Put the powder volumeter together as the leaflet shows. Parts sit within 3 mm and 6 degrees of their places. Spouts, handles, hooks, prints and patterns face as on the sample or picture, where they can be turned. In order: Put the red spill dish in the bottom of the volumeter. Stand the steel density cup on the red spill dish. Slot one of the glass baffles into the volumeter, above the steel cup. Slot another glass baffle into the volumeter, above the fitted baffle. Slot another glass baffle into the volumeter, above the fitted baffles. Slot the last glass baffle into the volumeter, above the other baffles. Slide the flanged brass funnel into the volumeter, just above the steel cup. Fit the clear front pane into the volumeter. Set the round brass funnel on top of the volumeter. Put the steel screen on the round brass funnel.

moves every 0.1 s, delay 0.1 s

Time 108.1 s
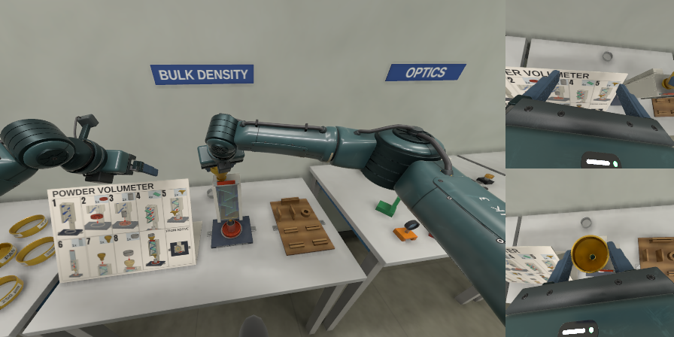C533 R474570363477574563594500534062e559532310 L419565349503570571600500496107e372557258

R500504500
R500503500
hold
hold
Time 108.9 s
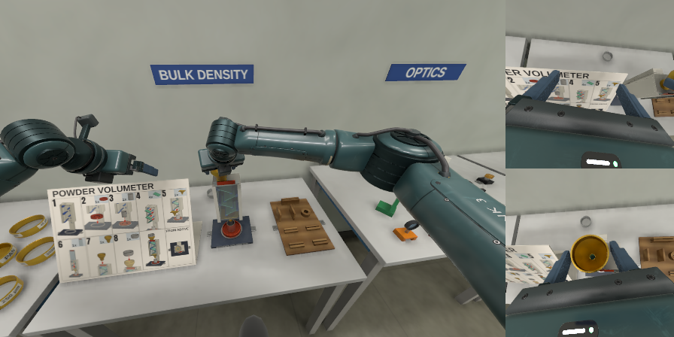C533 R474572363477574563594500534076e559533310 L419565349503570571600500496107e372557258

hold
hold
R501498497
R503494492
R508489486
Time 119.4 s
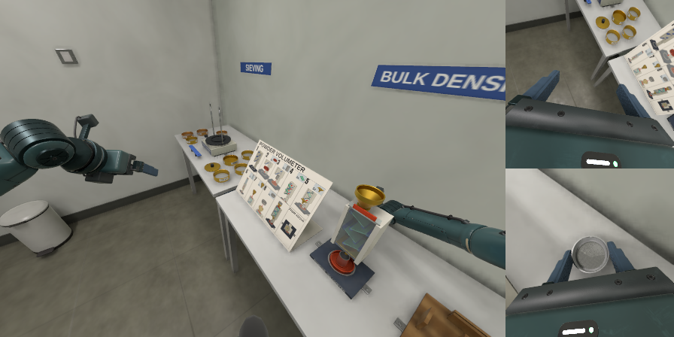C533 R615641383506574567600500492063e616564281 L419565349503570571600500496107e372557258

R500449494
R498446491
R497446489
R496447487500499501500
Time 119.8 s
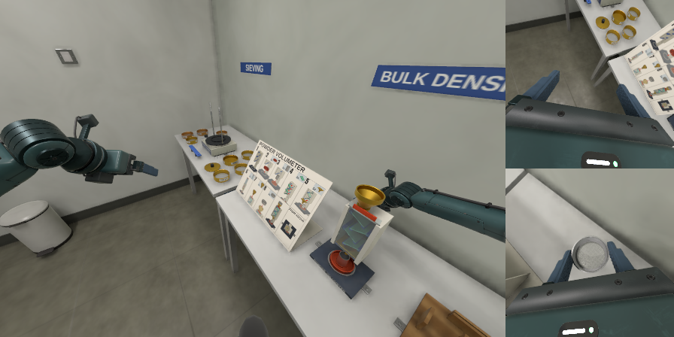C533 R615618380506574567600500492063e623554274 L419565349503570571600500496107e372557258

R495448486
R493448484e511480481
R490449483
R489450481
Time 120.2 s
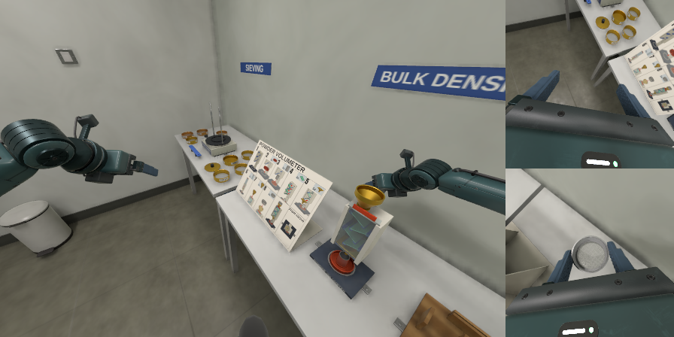C533 R613596373505574567600500493063e629546265 L419565349503570571600500496107e372557258

R486452479499499500500
R483453478
R479455477
R476458475
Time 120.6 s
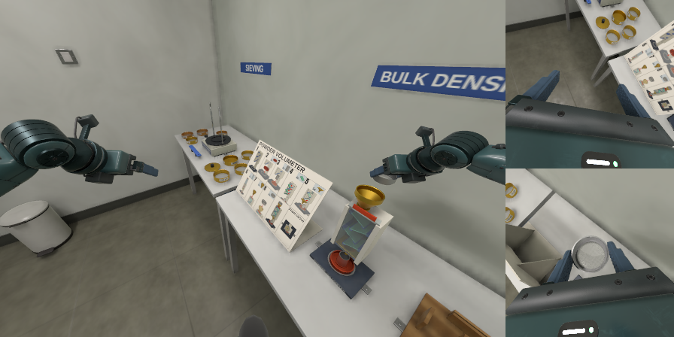C533 R606575363505574567600500493063e632541258 L419565349503570571600500496107e372557258

R471463472
R467469470500499501500
R463477468
R460486467
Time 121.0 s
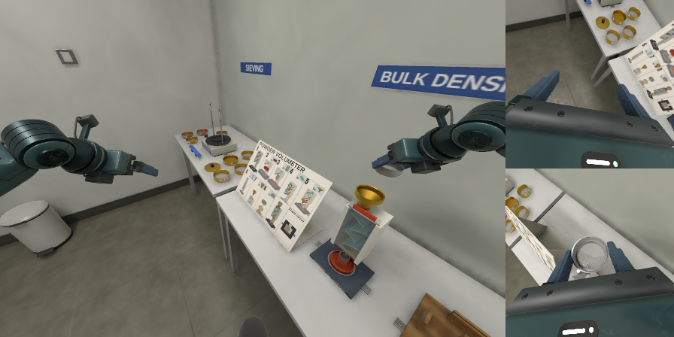C533 R594560351504574567600500494063e633538254 L419565349503570571600500496107e372557258

R460497467
R463506469
R472509477
R483509486
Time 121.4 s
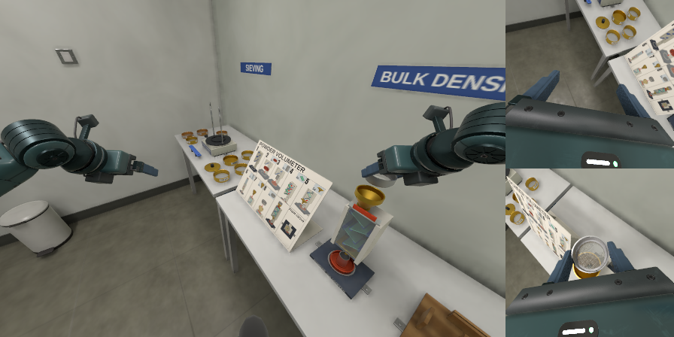C533 R578559337504574567600500494063e633537254 L419565349503570571600500496107e372557258

R492506494
hold
hold
hold
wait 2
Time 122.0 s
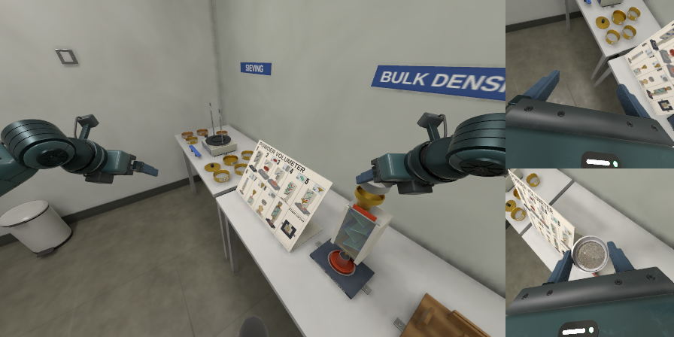C533 R575561334504574567600500494063e633538255 L419565349503570571600500496107e372557258

R500502500
R500504500500500499500e500497499
R500505500
R500504500500500499500
R500505500500500499500
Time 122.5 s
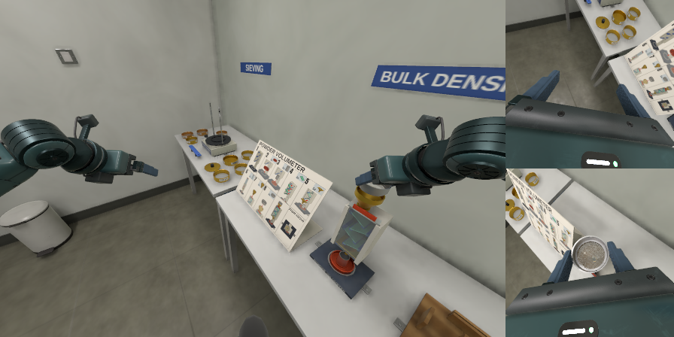C533 R575562334504574567600499494063e633537255 L419565349503570571600500496107e372557258

R500505500
R500505499
R500505499
R500505500
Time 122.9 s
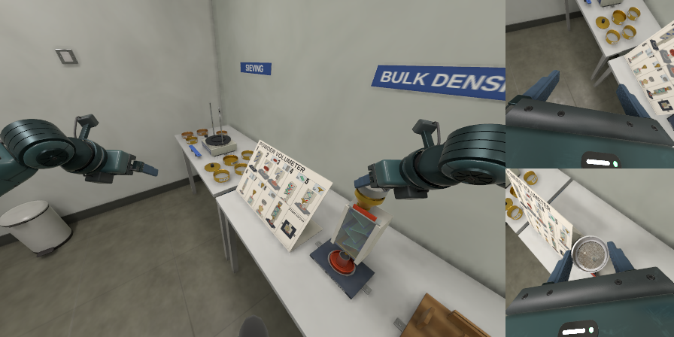C533 R575565334505574567600499494063e633538255 L419565349503570571600500496107e372557258

R500505500
R500504500
R500503500
hold
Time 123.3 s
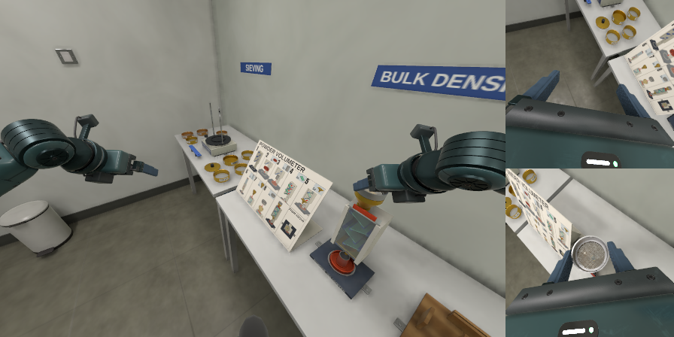C533 R575567334505574567600499494063e633538254 L419565349503570571600500496107e372557258

hold
R500501500500500500517
hold
hold
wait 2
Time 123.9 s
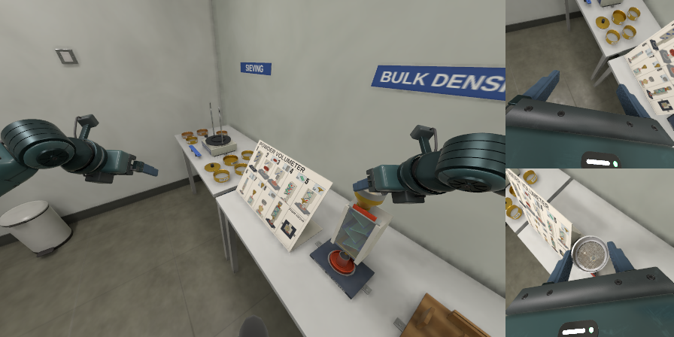C533 R575567334505574567600499494063e633538254 L420565349503570571600500496107e372557258

hold
hold
hold
R500497497
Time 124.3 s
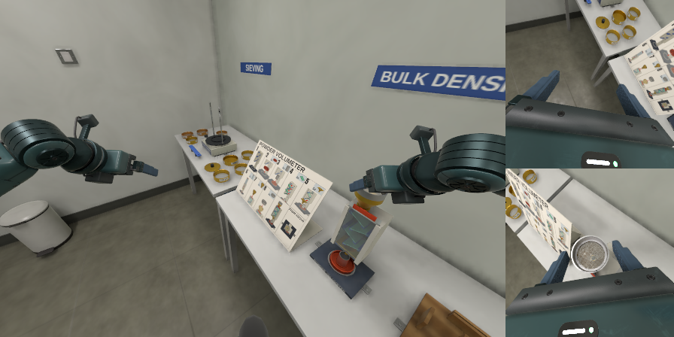C533 R575567334505574567600499494080e633538254 L419565349503570571600500496107e372557258

R500493491
R499485485
R499476481
R500466482499500500528
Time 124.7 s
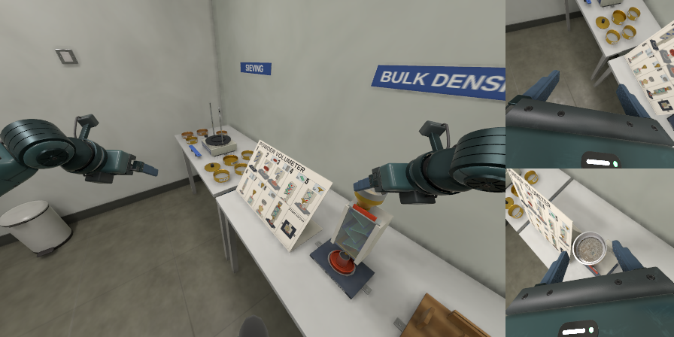C533 R575561328505574567600499494080e634537252 L419565349503570571600500496107e372557258

R501457488499500501500
R500459494
R500471497500499501500
R500484498
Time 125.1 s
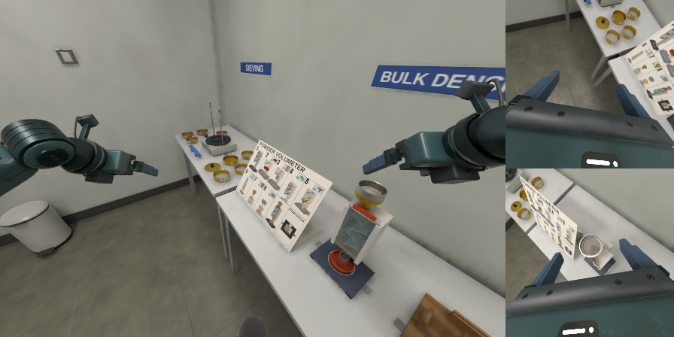C533 R575546325504574567600500495108e633534253 L419565349503570571600500496107e372557258

hold
R500499500
hold
hold
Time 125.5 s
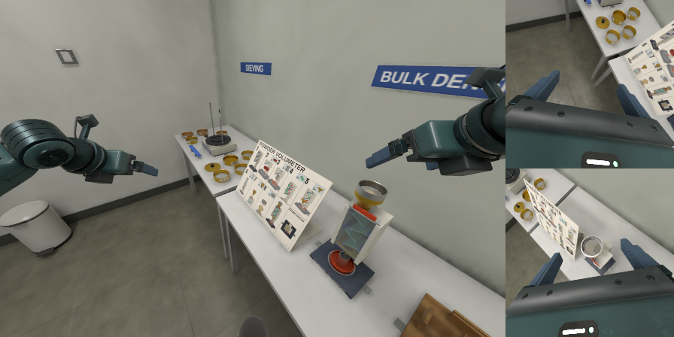C533 R575543324503574567600500495108e633533253 L419565349503570571600500496107e372557258

hold
hold
hold
hold
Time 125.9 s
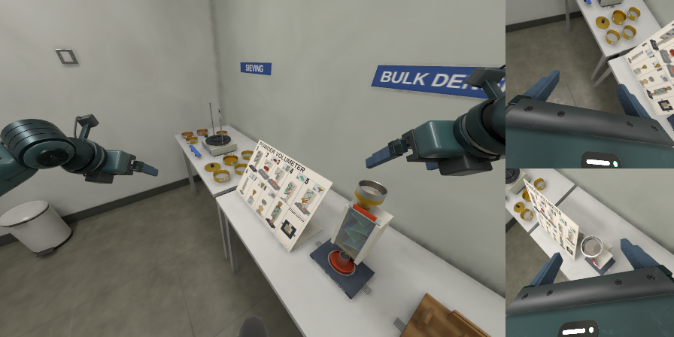C533 R575543324503574567600500495108e633533253 L419565349503570571600500496107e372557258

hold
hold
hold
hold
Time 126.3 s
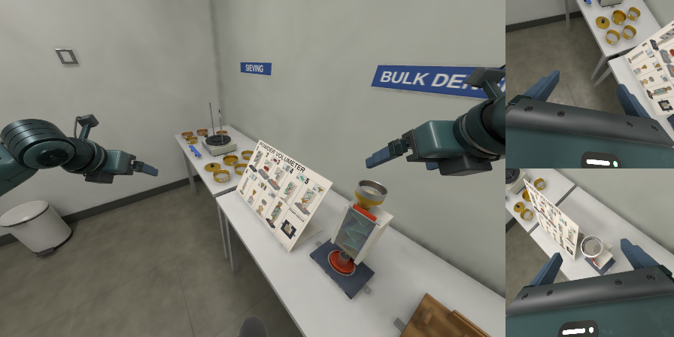C533 R575543324503574567600500495108e633533253 L419565349503570571600500496107e372557258

done
